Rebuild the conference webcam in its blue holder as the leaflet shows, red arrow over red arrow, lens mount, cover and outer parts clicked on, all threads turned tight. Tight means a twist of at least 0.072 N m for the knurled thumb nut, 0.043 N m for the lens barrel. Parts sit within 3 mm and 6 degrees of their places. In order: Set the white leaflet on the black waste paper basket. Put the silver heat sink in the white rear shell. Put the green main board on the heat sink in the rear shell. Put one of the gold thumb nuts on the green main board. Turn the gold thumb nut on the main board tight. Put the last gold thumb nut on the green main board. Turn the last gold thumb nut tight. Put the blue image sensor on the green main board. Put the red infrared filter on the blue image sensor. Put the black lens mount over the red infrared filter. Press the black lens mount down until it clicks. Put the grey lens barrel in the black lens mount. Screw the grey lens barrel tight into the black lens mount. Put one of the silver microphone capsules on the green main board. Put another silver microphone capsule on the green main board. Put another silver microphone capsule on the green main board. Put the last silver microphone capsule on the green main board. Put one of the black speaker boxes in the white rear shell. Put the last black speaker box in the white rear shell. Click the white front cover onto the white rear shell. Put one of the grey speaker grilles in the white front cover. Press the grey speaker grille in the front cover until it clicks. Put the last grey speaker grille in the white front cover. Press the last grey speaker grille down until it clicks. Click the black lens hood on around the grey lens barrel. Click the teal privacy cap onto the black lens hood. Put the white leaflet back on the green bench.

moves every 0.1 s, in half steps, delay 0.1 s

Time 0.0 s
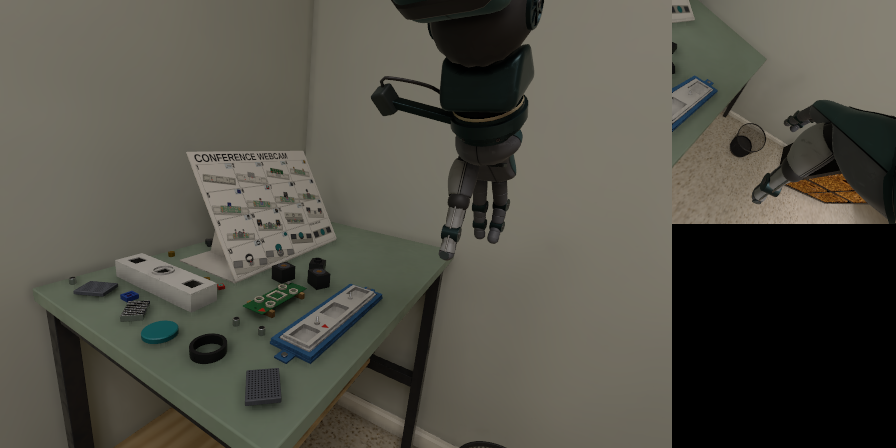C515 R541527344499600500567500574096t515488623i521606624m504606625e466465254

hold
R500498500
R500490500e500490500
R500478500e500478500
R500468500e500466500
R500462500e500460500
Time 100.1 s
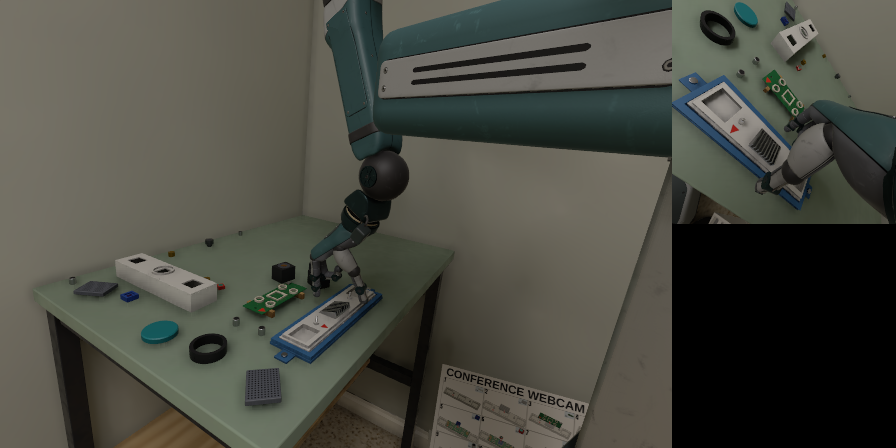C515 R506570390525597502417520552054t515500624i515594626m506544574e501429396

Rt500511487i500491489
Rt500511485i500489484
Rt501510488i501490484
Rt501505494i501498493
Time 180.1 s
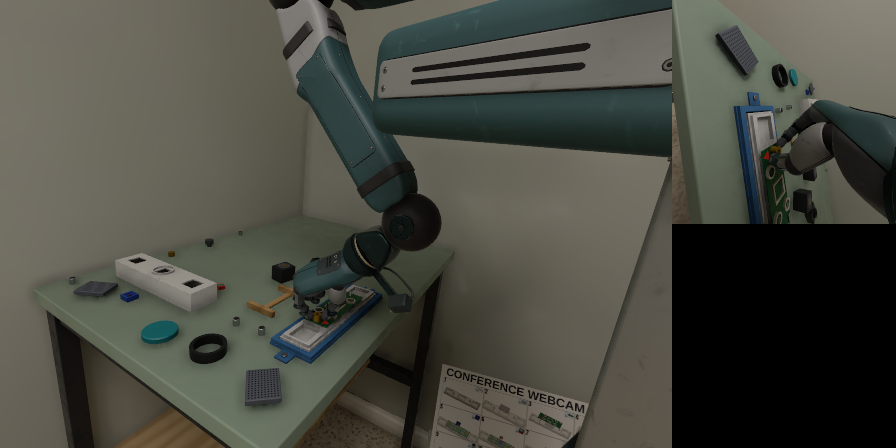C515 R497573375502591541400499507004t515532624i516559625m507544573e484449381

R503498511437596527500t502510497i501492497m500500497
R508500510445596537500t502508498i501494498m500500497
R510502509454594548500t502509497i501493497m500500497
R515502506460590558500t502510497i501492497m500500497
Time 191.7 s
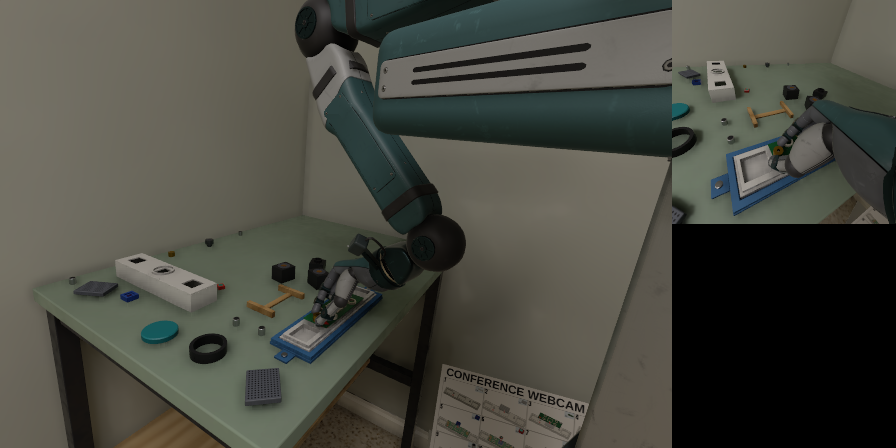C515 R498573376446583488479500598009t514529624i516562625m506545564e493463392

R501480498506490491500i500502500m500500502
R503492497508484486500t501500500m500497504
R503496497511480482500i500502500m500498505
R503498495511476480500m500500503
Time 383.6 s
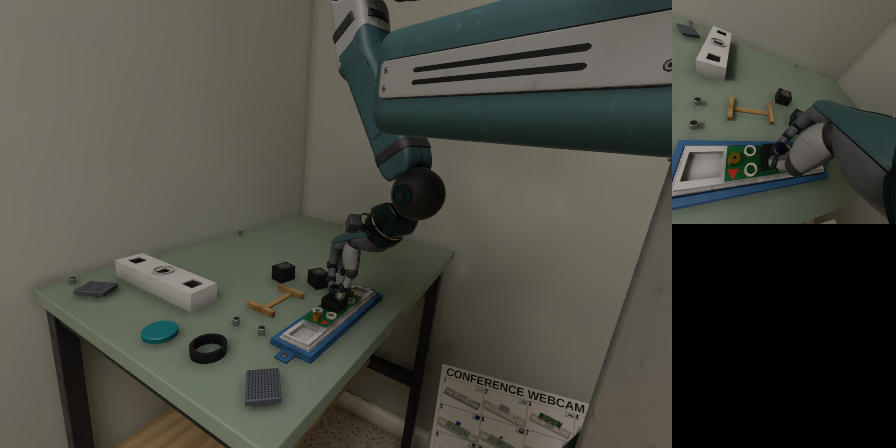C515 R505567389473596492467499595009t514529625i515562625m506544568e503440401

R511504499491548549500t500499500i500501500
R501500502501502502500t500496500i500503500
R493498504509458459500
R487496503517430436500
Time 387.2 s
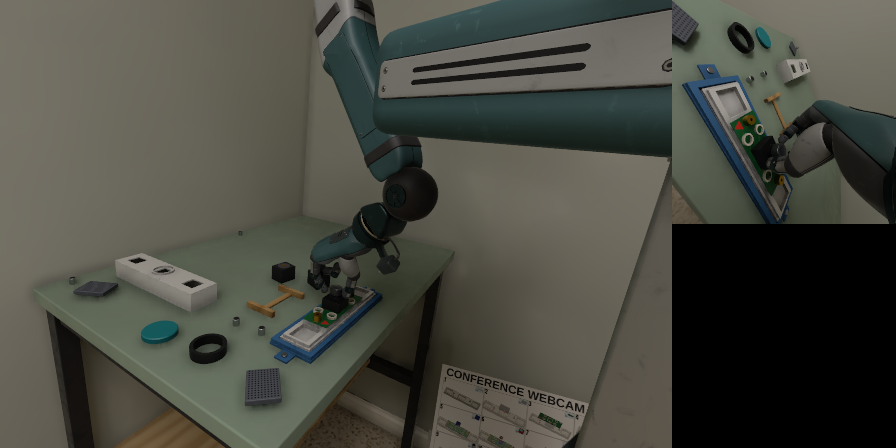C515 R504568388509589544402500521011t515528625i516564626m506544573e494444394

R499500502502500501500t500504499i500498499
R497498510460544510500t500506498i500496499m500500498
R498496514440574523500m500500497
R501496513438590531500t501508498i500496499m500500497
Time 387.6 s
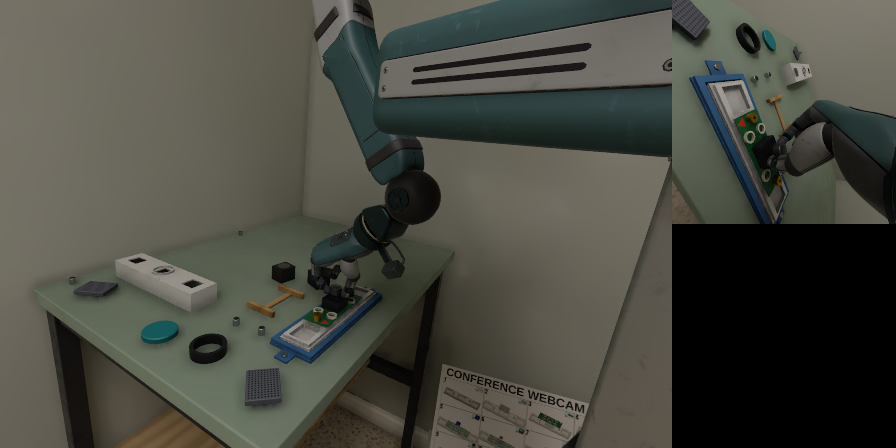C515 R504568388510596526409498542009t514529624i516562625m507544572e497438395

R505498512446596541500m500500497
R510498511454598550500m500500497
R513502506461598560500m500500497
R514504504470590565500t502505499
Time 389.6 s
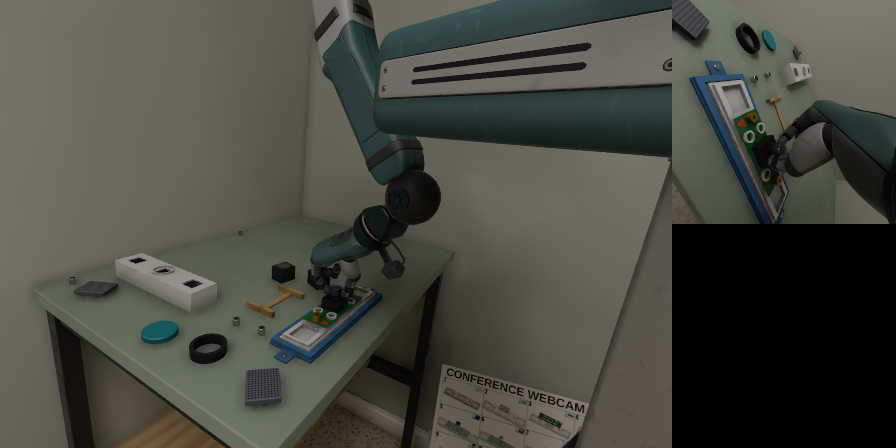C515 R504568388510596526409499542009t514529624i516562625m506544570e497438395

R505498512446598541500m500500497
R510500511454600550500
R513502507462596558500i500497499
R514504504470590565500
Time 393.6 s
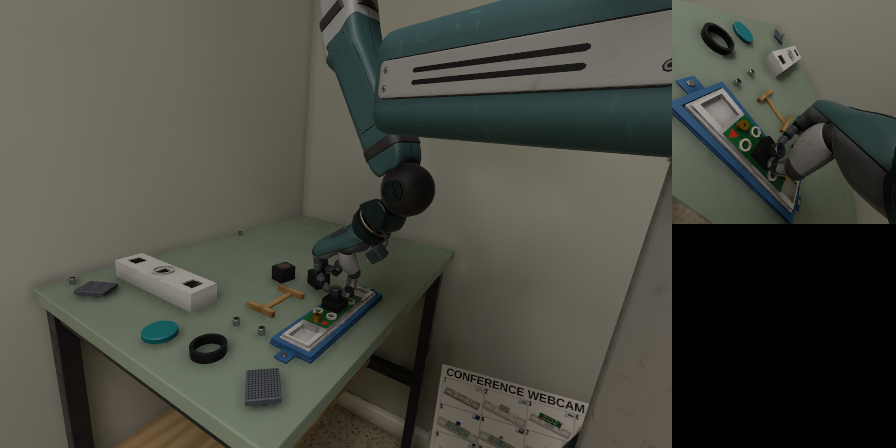C515 R504568388510596527409498540013t514526624i516563625m507544569e498438396

R501504490542452488500t501504501
R500500500502498501500t501502499i500499499
R497498510460544510500t500504499i500497499m500500497
R500496515441574521500i500497499
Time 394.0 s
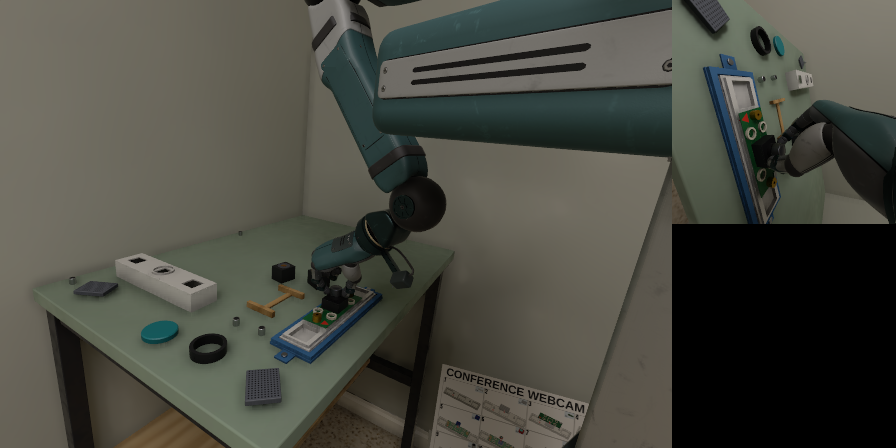C515 R504568388509590543403499522010t515527625i516562625m507544574e494445394

R503496513440590532500t501507499i500496499m500500497
R506498510446596541500m500500497
R508500508454596548500m500500497
R511502505464594559500t503506499m500500497
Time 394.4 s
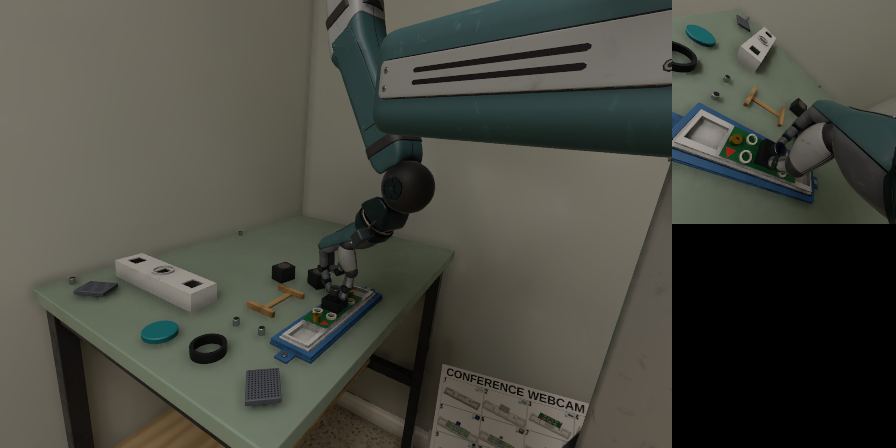C515 R504568389496600498437499578009t513528624i516561625m507544570e500436398

R514504502472590565500m500500497
R515504500484572562500
R513504499492550552500
R506504500498526531500
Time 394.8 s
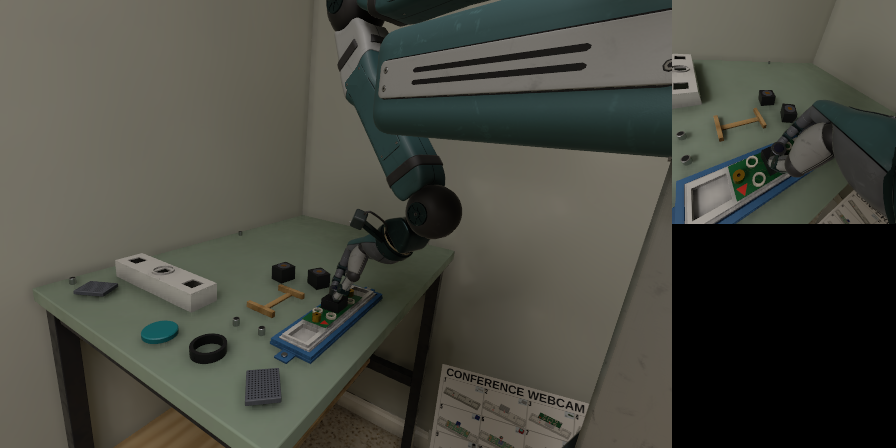C515 R505568389447585498496500600009t514528625i515561625m507544566e505455404

hold
R502500501501502502500
hold
hold
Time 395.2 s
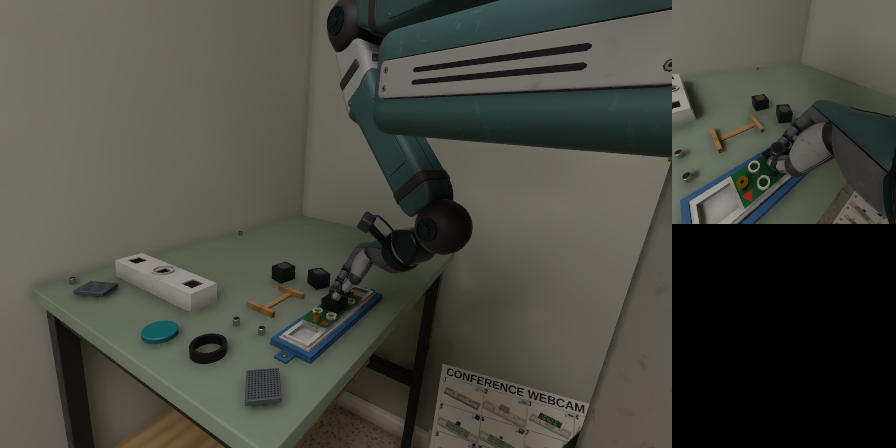C515 R505568389442582500500500600009t515528625i515561625m507544566e505458404

R493498502504474470500t501505499i500497499
R489496503509446442500t500502500i500499500
R485494502518426432500t499499500i500501500
R485496500526412434500t499497500i500504500
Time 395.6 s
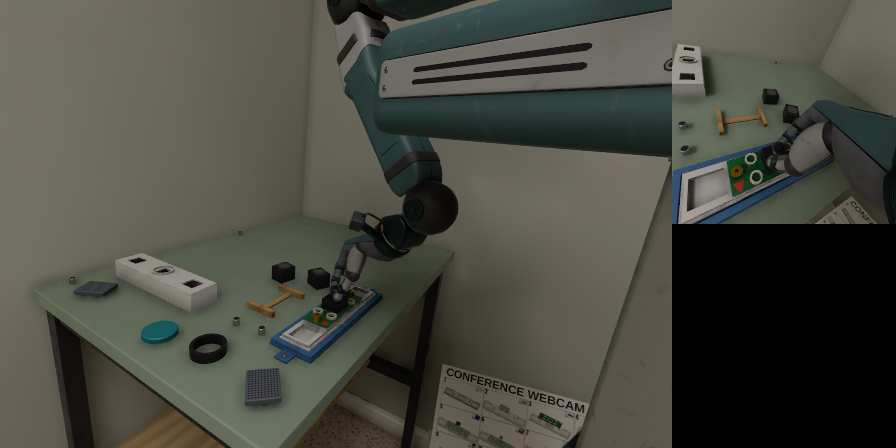C515 R505568389474596493466498594011t516527625i515561625m507544566e503443402

R487498494534406441500t499497500i500504500
R490498491542404449500
R493500488554404459500i500502500m500500501
R496502484560410468500t500507499i500497500m499500508
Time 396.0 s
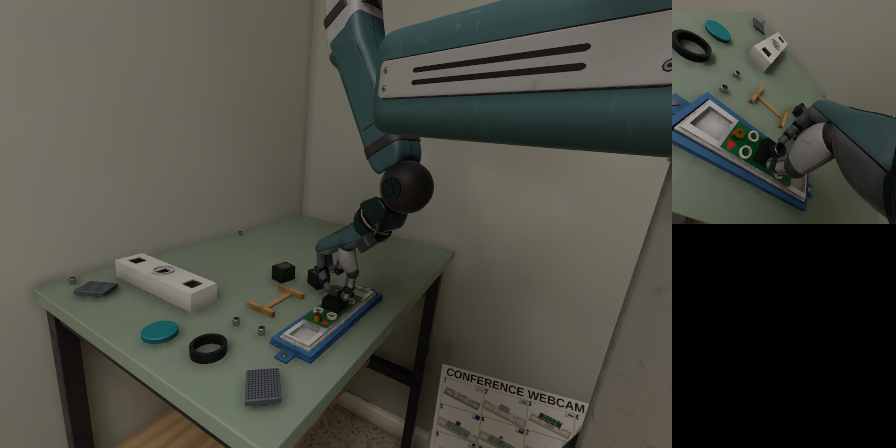C515 R504568389510597521413498548015t515524625i516565625m507544566e498437396

R500504485558426478500
R501504490542452488500
R498500501502498501500t500503499i500500499
R497498510460544510500t500505499i500498499m500500498
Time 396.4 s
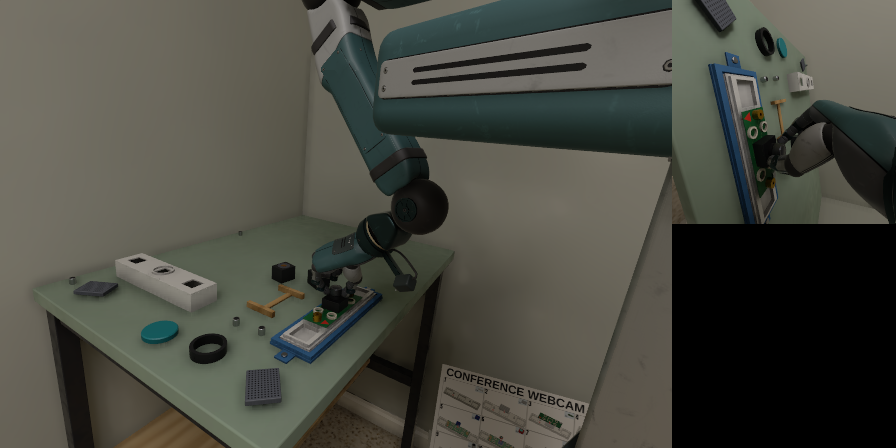C515 R504568388508588548401499517010t515528624i516563625m506544574e494445394

R498496514441574521500m500500497
R501496513438590531500t501506499i500498500
R505498512446598541500m500500497
R510500511454600550500m500500497
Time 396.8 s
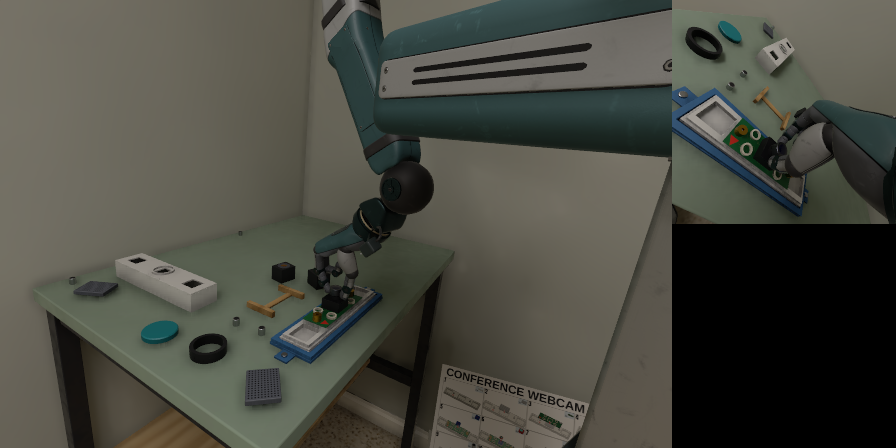C515 R504568388501600503430498571010t514529624i516562625m506544571e500436398

R513502507461598560500m500500497
R514504504470590565500t501504499
R513504499482572561500t501501500i500499500m500500501
R511504499492548547500t500499500i500501500m500500502
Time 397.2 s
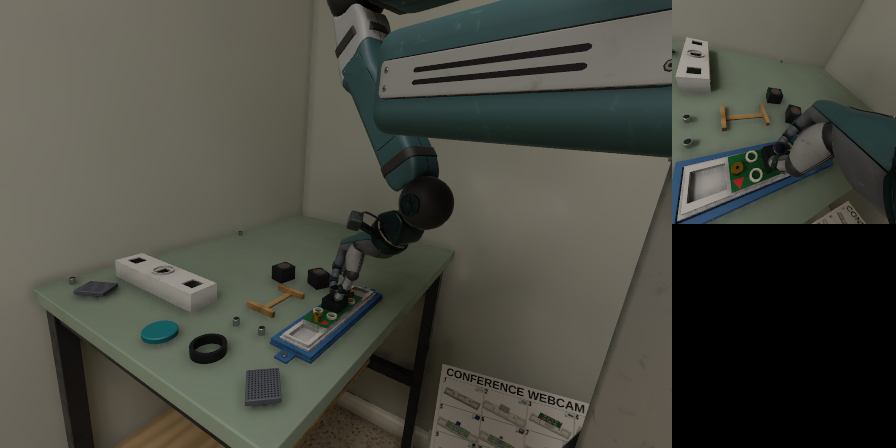C515 R505568388455589494487500599010t514529624i516563625m506544568e504450403

R501502502501504504500t500497500i500503500
R493498504509458459500
R487496503519428437500
R488496499526412434500
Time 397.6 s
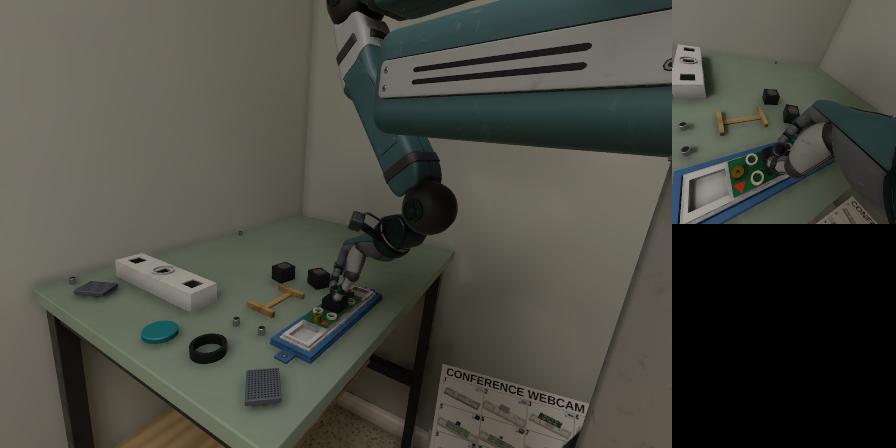C515 R504568389473596493466498594014t515526624i516565625m506544570e503443402

R489496495534406441500
R490498491544404450500
R495500488554404459500
R498504485561408466500t501506500i500497500m500499504
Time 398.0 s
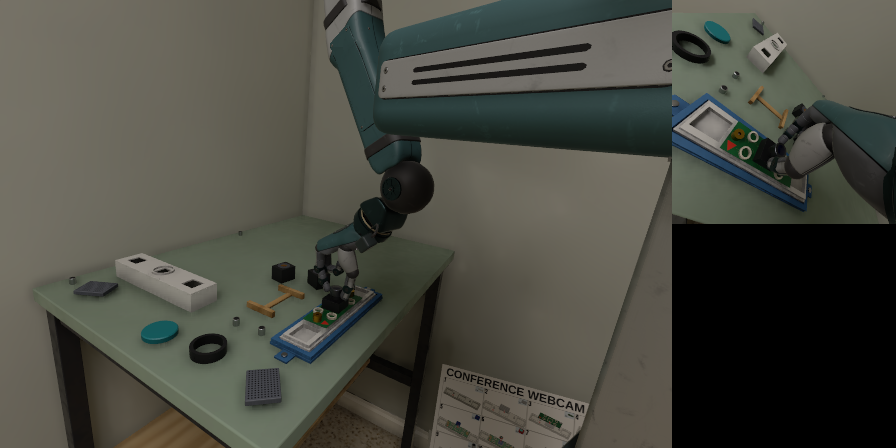C515 R504568388509597521413498548014t514526624i516565625m506544570e498438396

R499504487558426478500t501501500
R500504492542452488500
R500500500500500500500t501503499i499500500
R498498508460544512500t501507498i500498499m500500498
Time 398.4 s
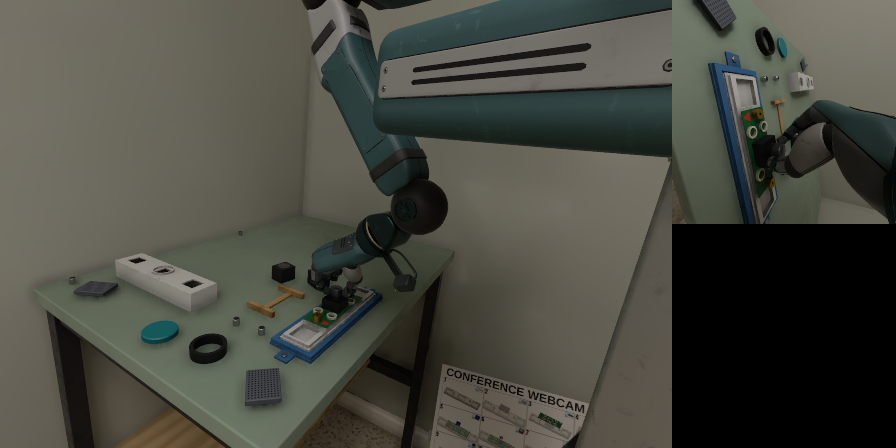C515 R504568388507586551401500514011t515527624i516563625m506543574e494447393

R499496512441574521500m500500497
R503496513438590531500m500500497
R505496512446596541500m500500497
R508498510454598548500t501505500i500498500m500500497
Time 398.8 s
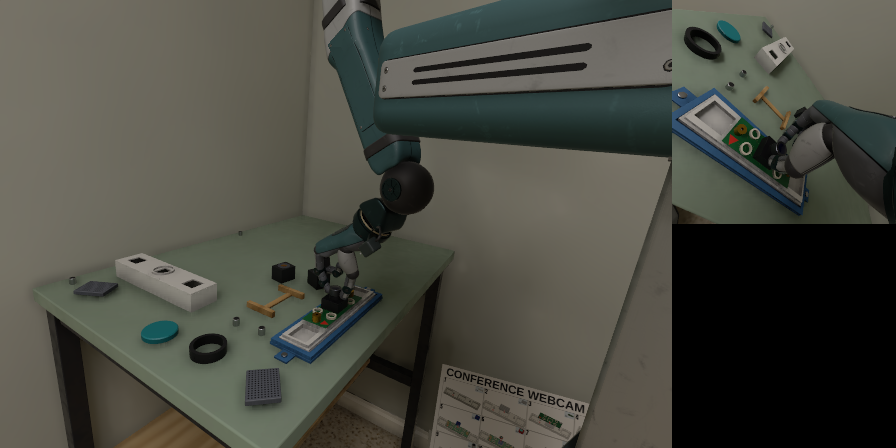C515 R504568388505600507424499565009t514529624i516562624m506543571e499437397

R511502505464596559500m500500497
R514504502472590565500m500500497
R514506502483572564500t502505499m500501498
R512506501492552552500
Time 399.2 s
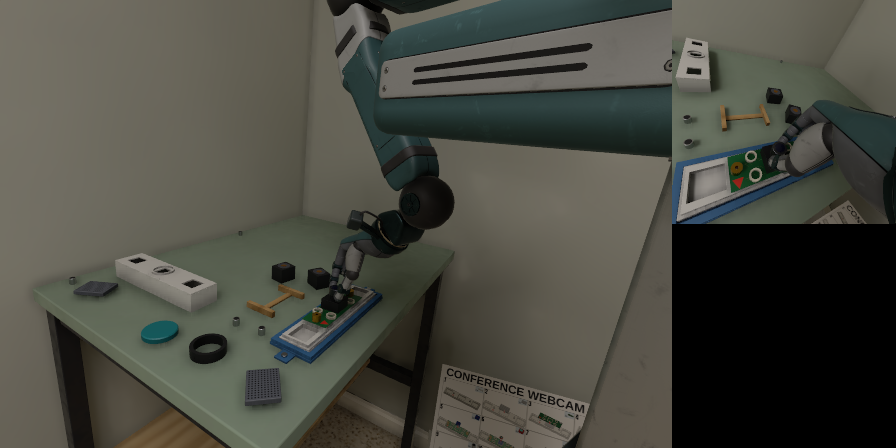C515 R505568388460591493482500598009t513529624i516562625m506543567e503445402

R506504500498528532500t503505499
hold
hold
hold
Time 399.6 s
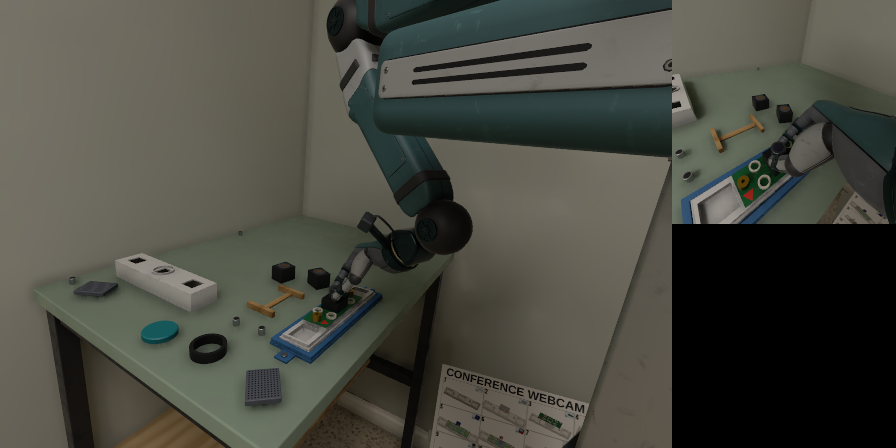C515 R505568388442582500500500600009t514529624i516562625m506544567e505458404

R495498503504476470500t501504499
R488496505509446442500t500501500i500499500
R484496504518426432500t499499500i500501500
R486496498526412434500t499497500i500504500
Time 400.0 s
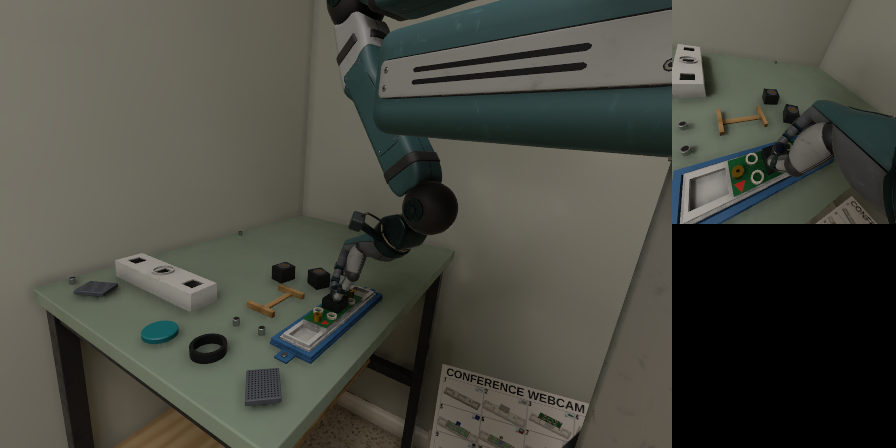C515 R505568389473596493467498594011t516528625i516562625m506544567e503443402

R489498495536404441500
R490498491544402450500
R493500488553404458500
R496502484559410466500t500507500i499497501m500499508
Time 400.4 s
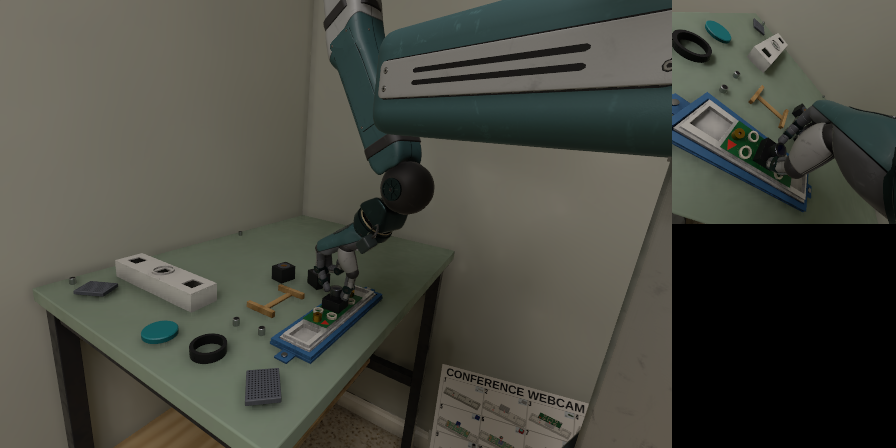C515 R504568389508599515417498556015t515525625i516566625m506544567e499436397

R499504487558426478500
R500504492544452489500t500503500i500496500
R500500500502500501500t501504499i501498499m500501501
R497498510460546512500t500504499i500498499
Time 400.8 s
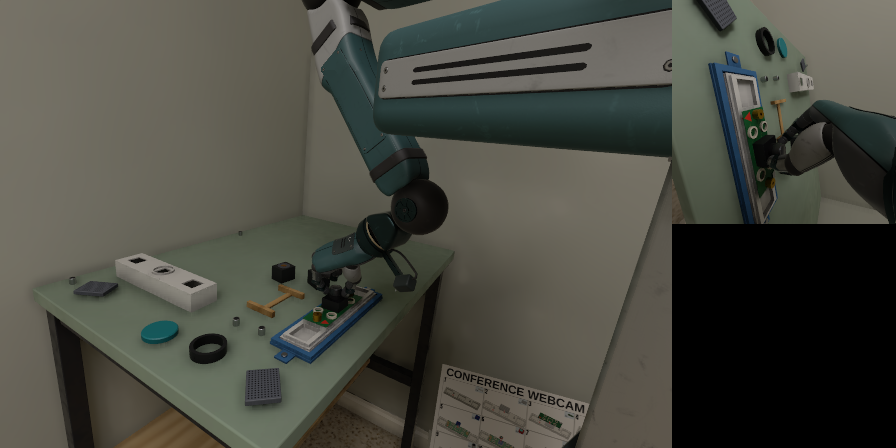C515 R504568388507586551401500514010t515528625i515563626m506543574e493447393

R498496514440574523500
R501496513438590531500t501508498i500495499m500500499
R505498512444596541500i501495499m500500497
R508500510454598550500
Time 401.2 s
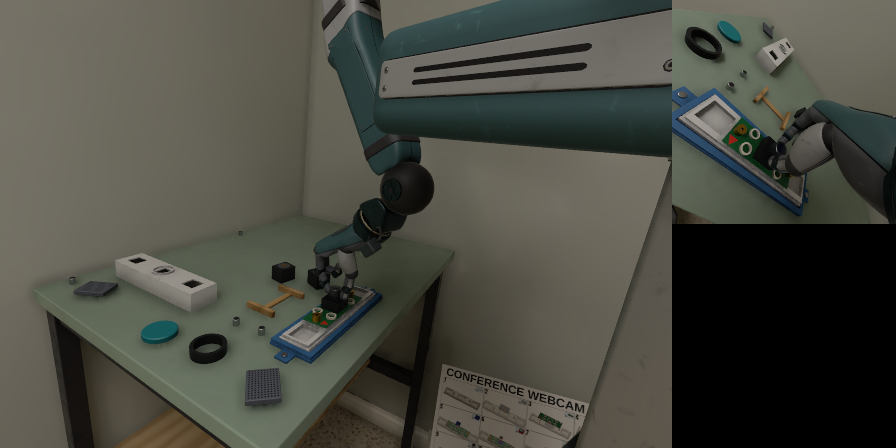C515 R504568388504600508424498565009t513529625i515562625m507544573e499437397

R513502506462596558500m500500497
R514504504470590565500t503505499i500496499
R512504501481572563500t504502500i500498500m500500501
R508504500491550549500t506500501i500501500
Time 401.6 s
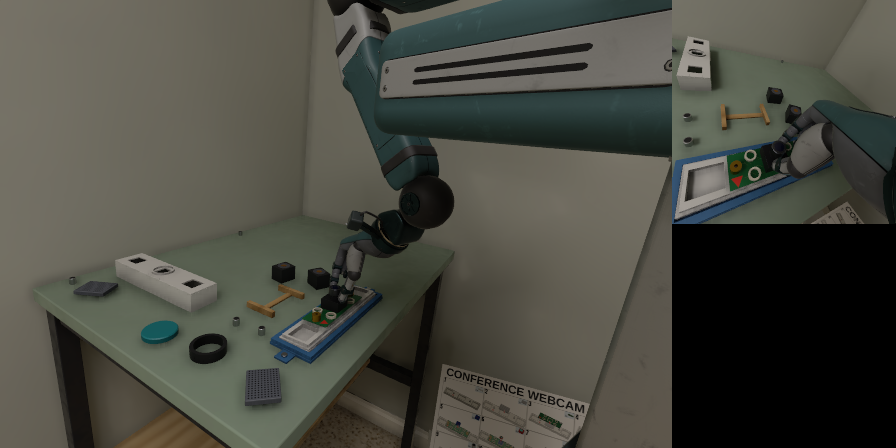C515 R505568388456590494486500599011t505528624i515563626m507544570e504450403

R499504504501504504500t508498501i500502500
R490502508508460461500t508497500i500504499
R486500507518430439500
R487498503525414436500i500503500
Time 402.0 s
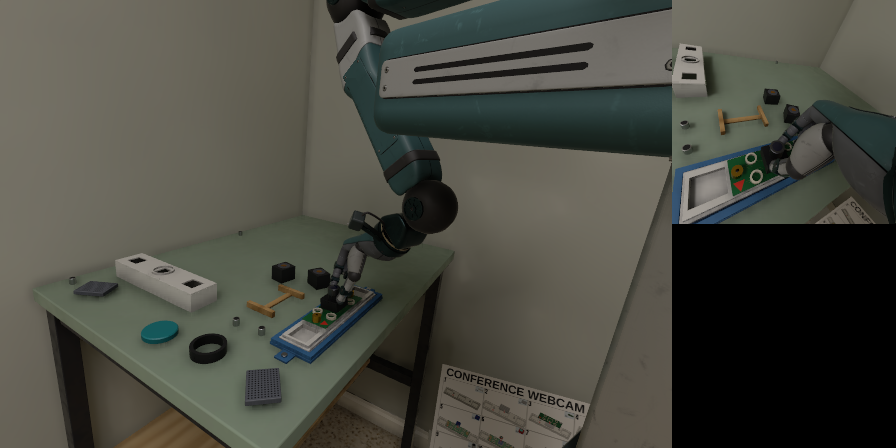C515 R505568389467594493473498596015t511524624i516564625m507544572e504447403

R488498497536408441500
R490498491544404452500t501501500m500500501
R495500488553404458500i499501500m500500502
R497502487559410466500t502505500i500497500
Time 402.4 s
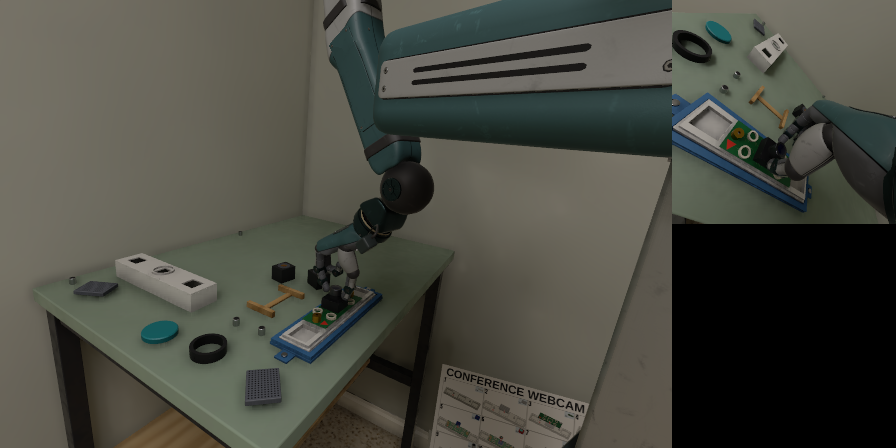C515 R504568388510597521412499548016t513524624i516567625m507544573e498438396

R499504487558428478500
R501504490544452489500t501504500i500496500
R500500500502500501500t501504500i500497500
R498498508460544512500t501501500i500499500
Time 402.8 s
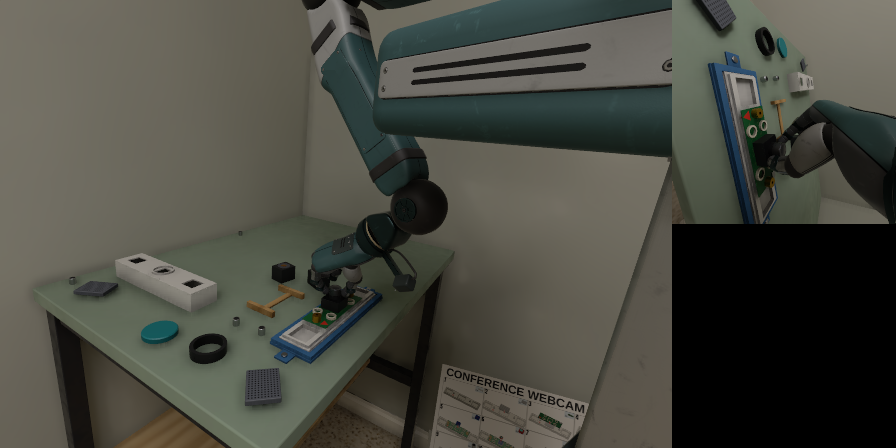C515 R504568388508587548401499517010t515528624i515563625m507544574e494445394

R501496513441574521500t501504499i500497499m500500498
R503496513438590531500m500500497
R505498512446596541500t501505499i501496499
R508500508454596548500m500500497
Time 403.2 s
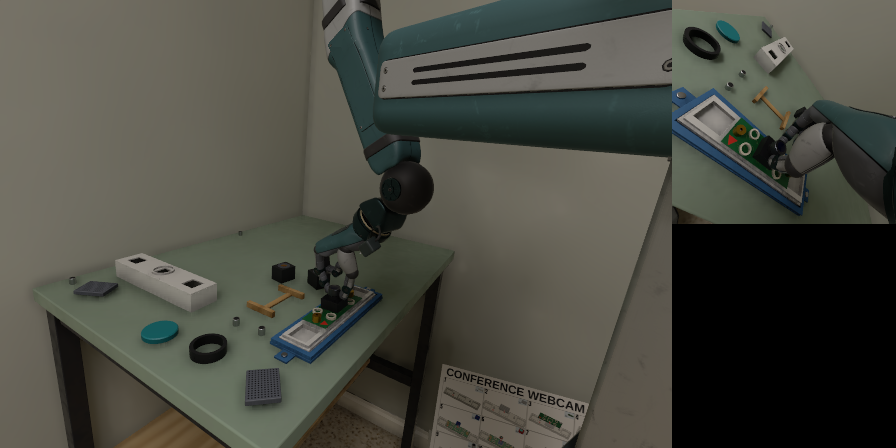C515 R504568389504600507424499565009t514529624i515562625m507544571e499437397

R511502505464594559500m500500497
R514504502472588565500i500497499m500500497
R513506499484572562500m500500497
R510508501492552552500
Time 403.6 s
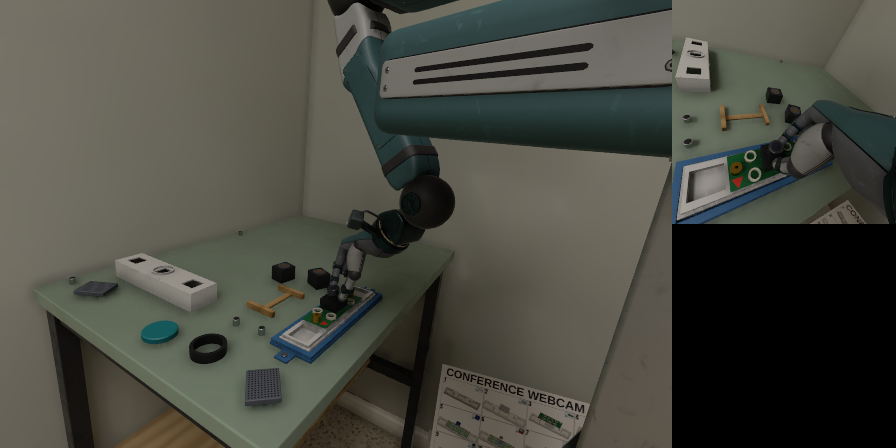C515 R505567388455589494487500599009t507529623i516561625m507544568e504450403

R503506503498528532500
hold
hold
R490502508507476473500
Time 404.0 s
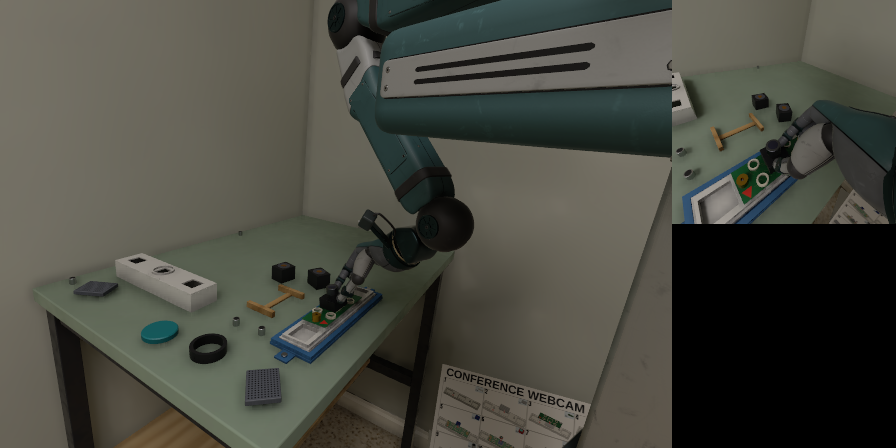C515 R506567388443582499499501600008t507530623i516561624m507544566e505457404

R485500509512446445500t509502500i500499500m500500502
R481500507519426435500t507499501i499503501
R483500502528412435500t505498501i499506501m499498505
R486498496536404441500i500506501
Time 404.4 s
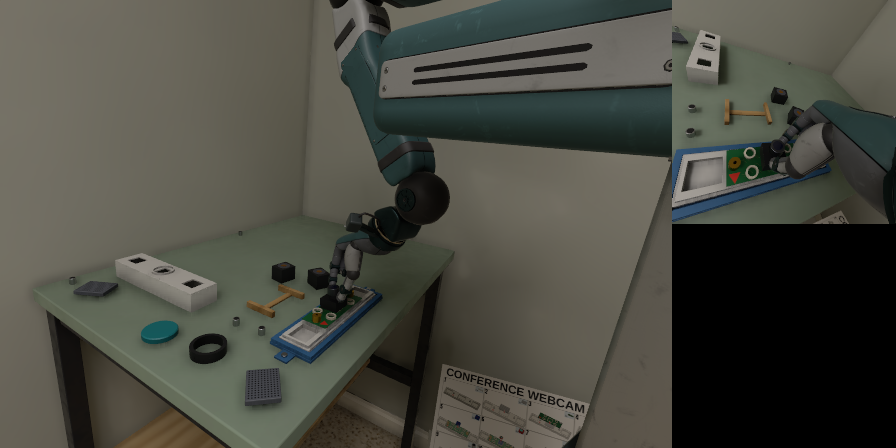C515 R505568389480598493459499591012t512527624i515563625m507544568e503443402

R489498493544402450500t503499500i500504500m500499504
R495500488554404459500t501499500
R497504487561410466500t500506500i500494500m500501503
R499504487558426478500t500506499i500495499m500501501
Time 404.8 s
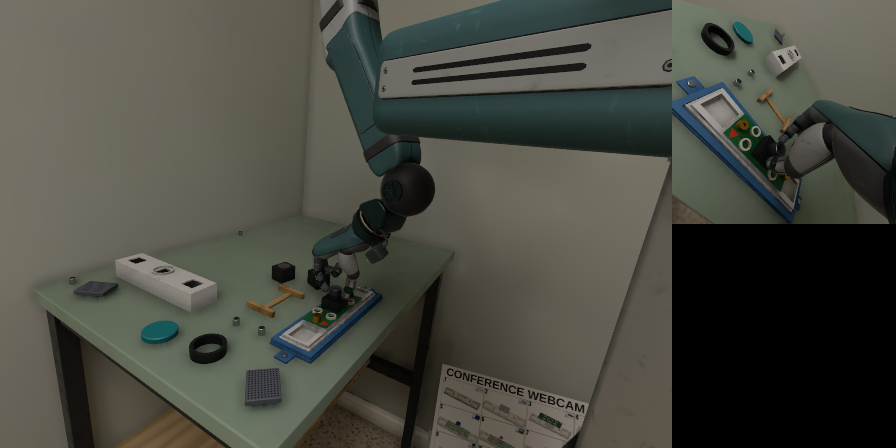C515 R504568388511596527409499540014t516526625i515568625m507543573e498437396

R501504490544452489500t500507499i501494499m500501498
R500500500502498501500t500502499i500498499m500501500
R497498510460544510500t500506499i501495499m500500499
R499496512440574523500m500500497
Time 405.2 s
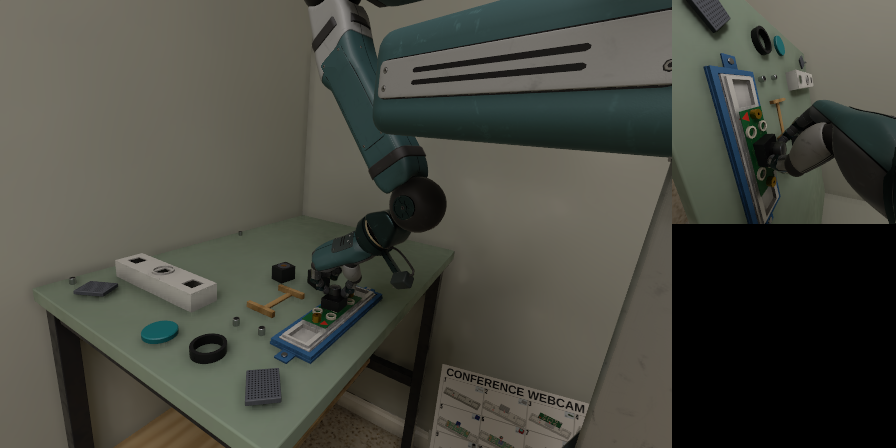C515 R504568388510592538404499528009t515529624i516563625m507544573e495442395

R501496513438590531500
R505498512446596541500m500500497
R510500509454596548500m500500497
R513502506464594559500m500500497
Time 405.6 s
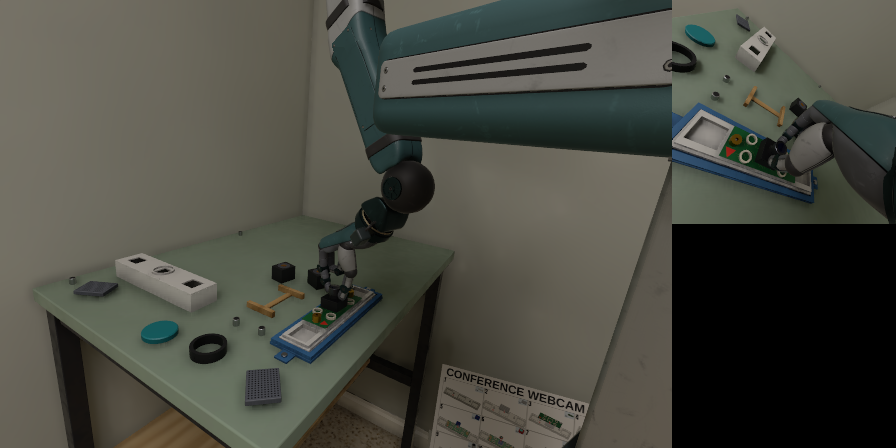C515 R505568389491599495445499583009t513529625i516562625m507544569e502437400

R514504504472588565500t502504499i500497499m500500498
R513506499484572562500t504502500i500499500m500500501
R508506500494546548500t505499500i500501500m500500502
R497504503503502503500t506497500i500503500
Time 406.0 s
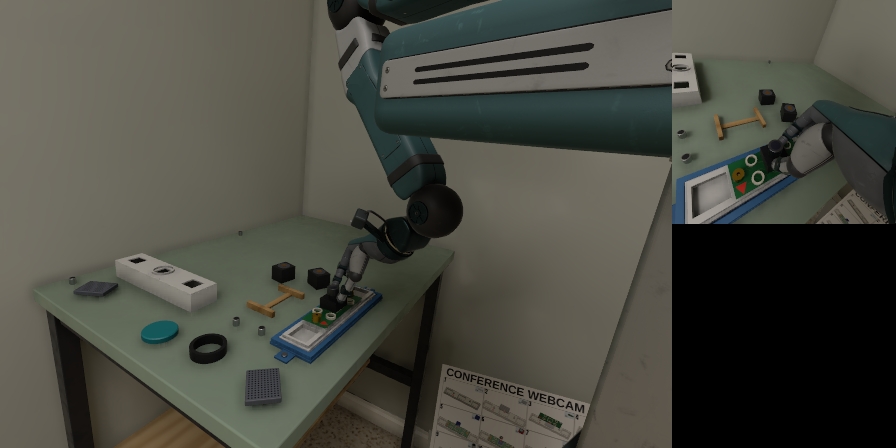C515 R506568388451587495491500600010t508529624i516563625m507544568e504450403

R488500507509458459500i500503500
R484498506518430439500t506498501
R485498500528412435500i500501500
R489498495536404441500t503501501
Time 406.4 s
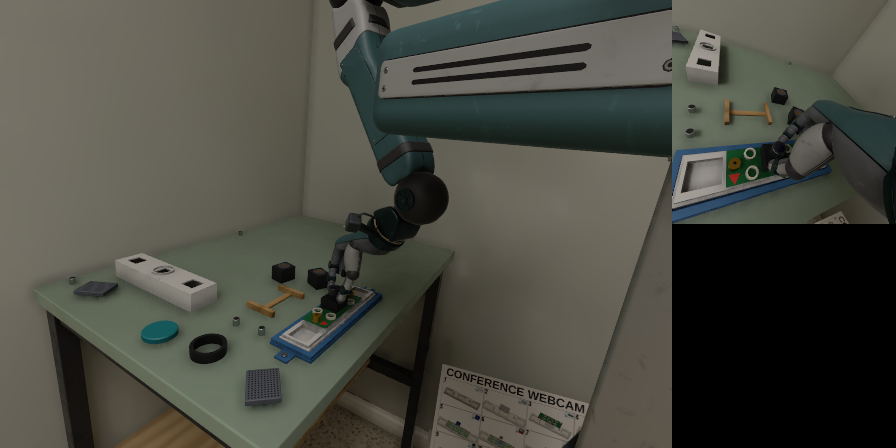C515 R504568389487599494451499587016t513524625i516566625m507544569e502439400

R492498492544402450500t501500500
R495500488554404459500t501500500i500501500m500500502
R495502486560410468500t501507499i499497500m499500505
R497504487558428478500
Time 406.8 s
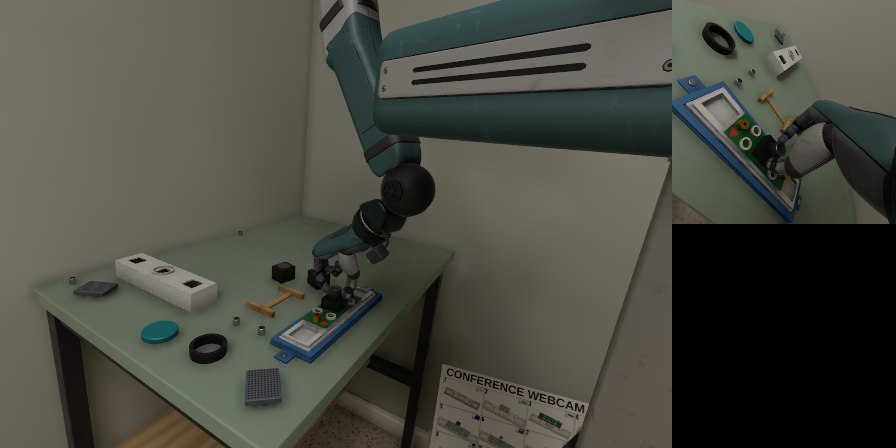C515 R504568388511594533406499533014t515526625i516566625m507544571e496440395

R501504490542452488500
R500500500502498501500t500502500i500499500m500500501
R497498510460544510500t501505499i501496499m500500498
R498496514440574523500t501505499m500500497
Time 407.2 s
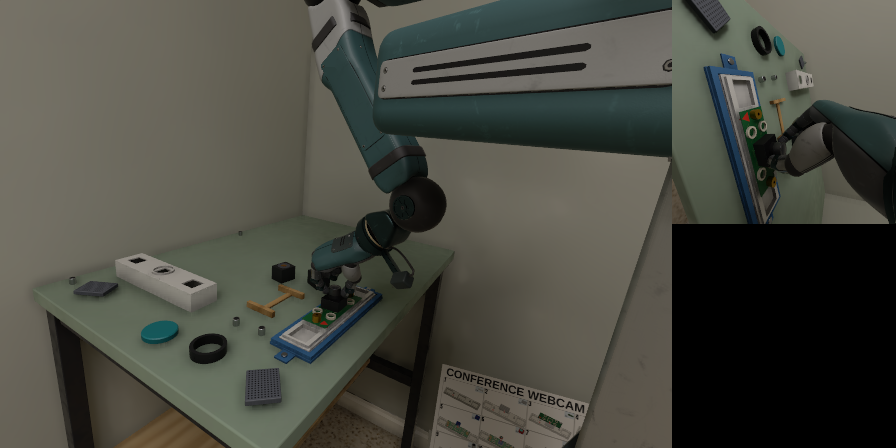C515 R504568388510592538404499528010t515529625i515564625m506544573e495442394

R503496513440590532500t501506499i501495499m500500497
R506498510446596541500m500500497
R508500508454596548500i500497499m500500497
R513502506462596558500m500500497
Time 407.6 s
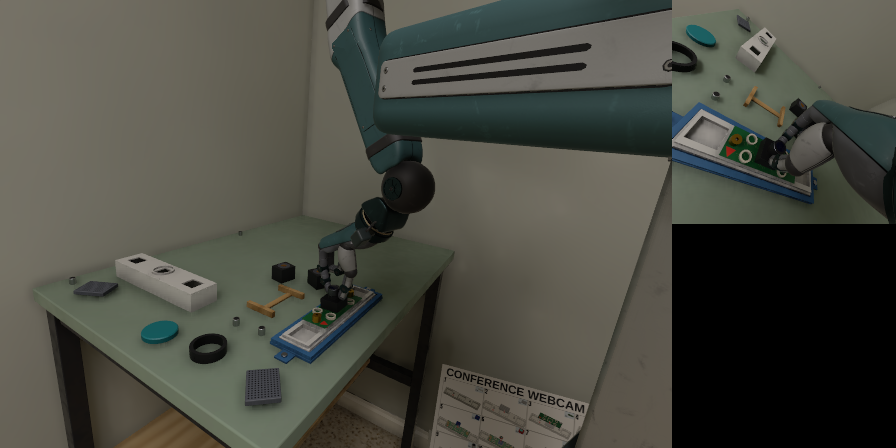C515 R504568389496600499437498578008t513530624i516562625m506544570e500436398

R514504502472590565500t505506499m500500497
R512506501484570562500t506506499
R508508500492552552500
R503508503498528532500
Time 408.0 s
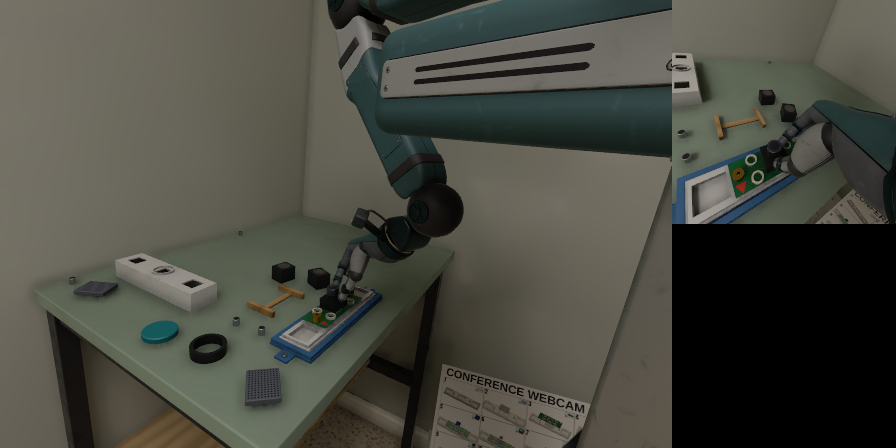C515 R506567388451587496492500600006t506531623i516561624m506544567e504449403

Rt510504500i500497500
hold
hold
R497504505
R497500503
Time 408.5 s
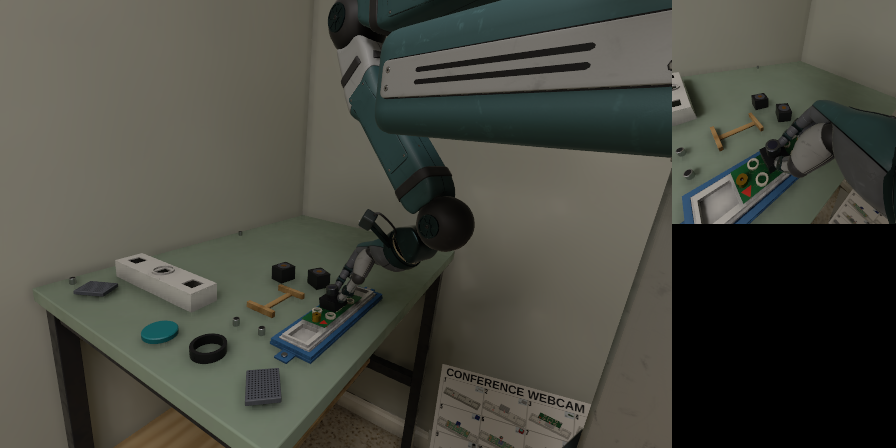C515 R506567388443582499499501600005t506532623i516561625m506544566e505457404

R499498502t509501500i500500499m500500502
R500498500t509495501i500504500m500498504
R500498500t507491501i500507500m500500507
R500500500t503491501i500507500
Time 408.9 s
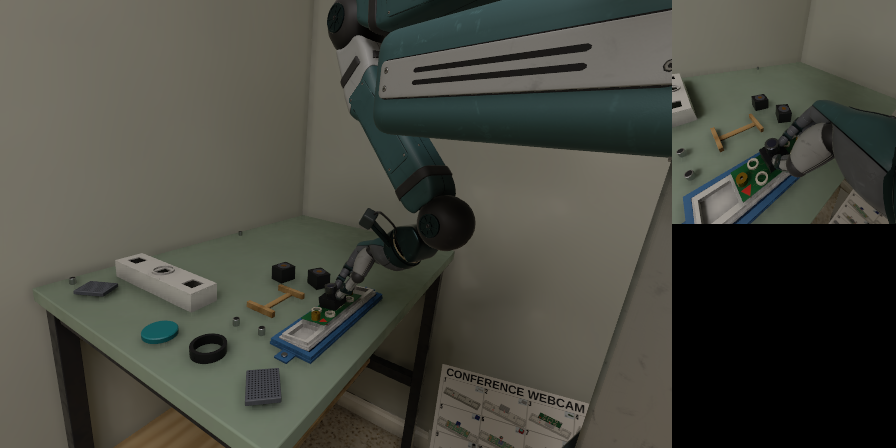C515 R506567388443582499500501600006t512532623i515563625m506543568e505457404

hold
Rt500498500m500500502
Rm500500501
hold
hold
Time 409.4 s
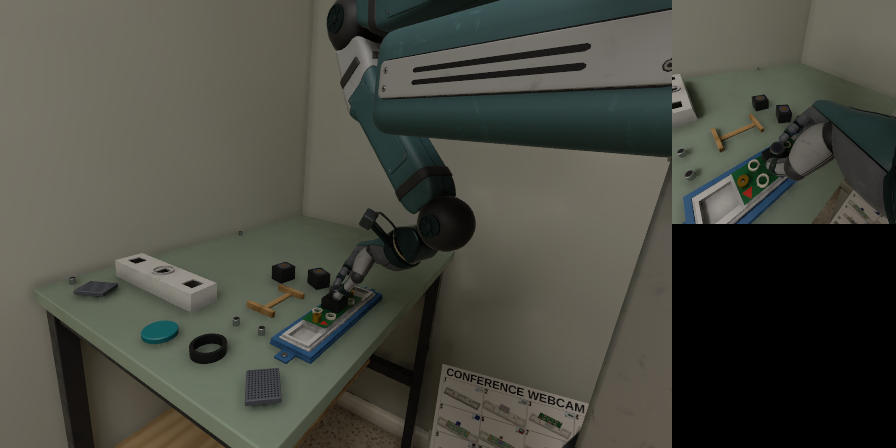C515 R506567388443582500499500600018t515524624i516570625m506543574e505457404

hold
R500500500503494495500
R498500501505488489500
R496498501507482481500
R496498501508478477500t500499500i500501500
